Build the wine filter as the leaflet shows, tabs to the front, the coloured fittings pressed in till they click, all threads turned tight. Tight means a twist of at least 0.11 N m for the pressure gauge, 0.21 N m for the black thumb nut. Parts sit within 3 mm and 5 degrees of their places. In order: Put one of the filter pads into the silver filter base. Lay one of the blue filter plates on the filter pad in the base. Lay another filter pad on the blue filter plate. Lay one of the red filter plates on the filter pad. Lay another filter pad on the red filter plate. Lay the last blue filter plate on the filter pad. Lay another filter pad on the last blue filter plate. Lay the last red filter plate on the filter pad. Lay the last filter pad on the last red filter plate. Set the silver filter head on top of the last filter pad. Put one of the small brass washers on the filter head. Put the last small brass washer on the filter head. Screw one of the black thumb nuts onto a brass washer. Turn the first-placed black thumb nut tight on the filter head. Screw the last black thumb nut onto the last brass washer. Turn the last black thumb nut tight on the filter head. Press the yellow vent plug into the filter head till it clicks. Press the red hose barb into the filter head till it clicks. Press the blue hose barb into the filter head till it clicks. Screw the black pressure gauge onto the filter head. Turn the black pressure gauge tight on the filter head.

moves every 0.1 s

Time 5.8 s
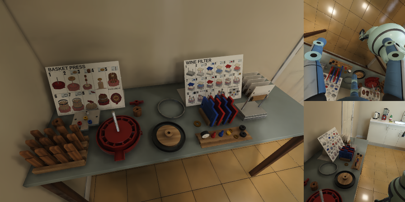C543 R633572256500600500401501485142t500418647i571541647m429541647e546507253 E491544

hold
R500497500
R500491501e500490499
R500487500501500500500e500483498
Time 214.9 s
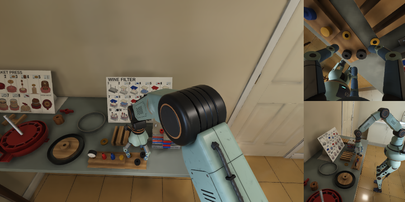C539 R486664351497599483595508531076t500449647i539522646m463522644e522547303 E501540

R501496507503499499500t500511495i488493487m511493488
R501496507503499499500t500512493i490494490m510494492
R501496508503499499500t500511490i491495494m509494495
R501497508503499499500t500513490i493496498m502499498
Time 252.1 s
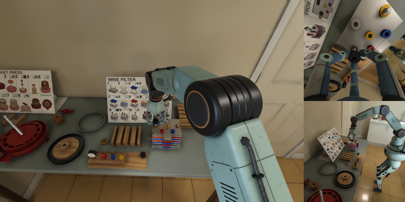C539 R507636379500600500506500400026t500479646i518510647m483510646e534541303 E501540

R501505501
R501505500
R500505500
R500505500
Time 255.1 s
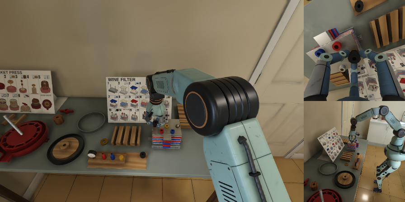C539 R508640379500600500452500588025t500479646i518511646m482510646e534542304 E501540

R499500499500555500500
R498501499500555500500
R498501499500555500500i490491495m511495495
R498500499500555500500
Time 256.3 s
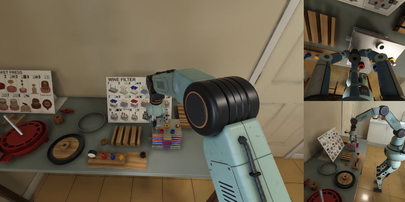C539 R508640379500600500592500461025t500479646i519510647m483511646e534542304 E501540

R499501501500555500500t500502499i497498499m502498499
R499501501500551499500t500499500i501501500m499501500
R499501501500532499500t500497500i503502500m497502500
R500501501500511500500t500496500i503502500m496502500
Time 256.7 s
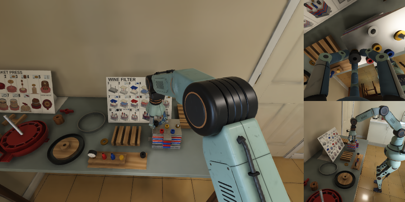C539 R507640379500600500554499416030t500477646i521512647m481512646e534542304 E501540

R500500500
Ri502501500m497501500
Rt500499500m498501500
hold
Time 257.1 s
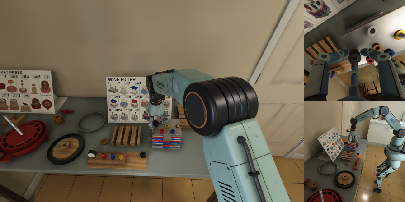C539 R507640379500600500554500416036t500474646i523513647m478513646e534542304 E501540

R500500500500488500500t500499500m499500500
R500500500500466500500m499500500
R500500500500450500500
R500500500500445501500
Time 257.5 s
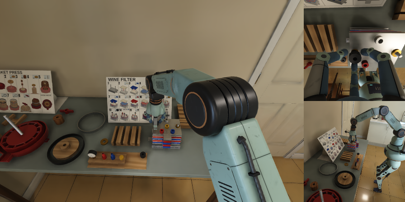C539 R507640379500600500590500456037t500474646i523513647m477513646e534542304 E501540

R500500500500445501500
R501500500500444500500
R500500500500445500500
R500500500500444500500
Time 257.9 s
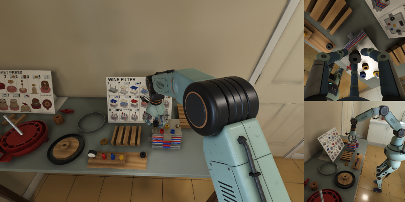C539 R507640379500600500593500537037t500474646i523513647m477513646e534542304 E501540

R500500501500444500500
R500500501499445500500
R500500500499445500500
R500500500500445501500
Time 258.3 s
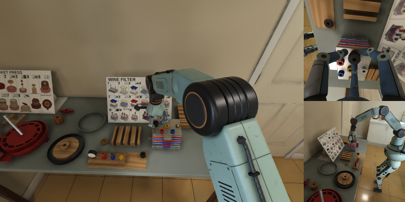C539 R507640379500600500534500594037t500474646i523513647m477513646e534542304 E501540

R500500500500445501500
R500500500500446500500
R500500500500445500500
R500500500499444500500
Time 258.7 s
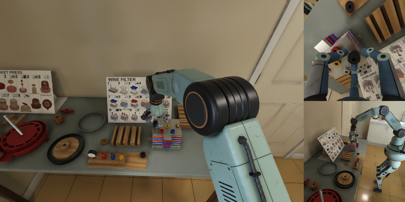C539 R508640379500600500454500589037t500474646i523513647m477513646e534542304 E501540

R500500500499444500500
R500500500500445500500
R500500500500445500500
R500500500500445500500
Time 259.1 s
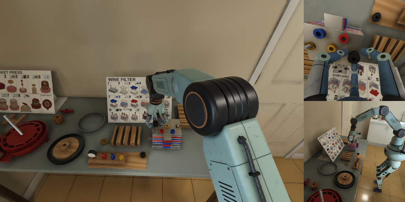C539 R508640379500600500403500526037t500474646i523513647m477513646e534542304 E501540

R500501500500445500500
R500500500500445500500
R500500500500445500500
R500500500499445500500
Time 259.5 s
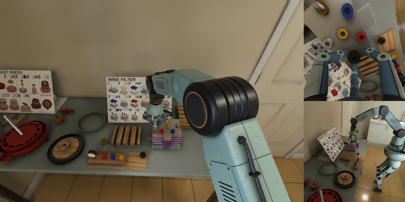C539 R508640379500600500416500446037t500474646i523513647m477513646e534542304 E501540

R500500500499444500500
R500500500500445500500
R500500500500445501500t500504501i495498500m504498500
R500500500500445501500
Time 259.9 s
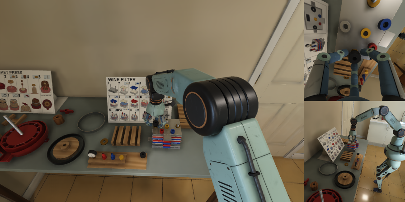C539 R508640379500600500484500401034t500475647i522512647m478513647e534542304 E501540

R500500500500458500500t500504500i495498500m504498500
R500500500500480500500t500506500i495497500m504497500
Rt500506500i500499500m504497500
R500500500500499500500t500500499i500499499m504497500
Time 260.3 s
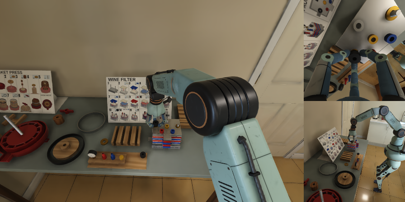C539 R508640379500600500512500401027t500479648i519513648m482511647e534542304 E501540

Rt500503498i495495497m504498498
Rt500507496i490492495m507496496
R500500500500513500500t500508497m507496496
R500500500500535500500
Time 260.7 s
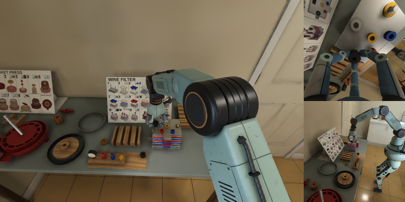C539 R507640379500600500498500400026t500479646i519511647m483511646e534542304 E501540

R500500500500550500500i491494496
R500500500500554499500t500508497i490494496
R500500500500556499500t500509497i489494495m508494496
R500500500500556500500i488493495m509494496
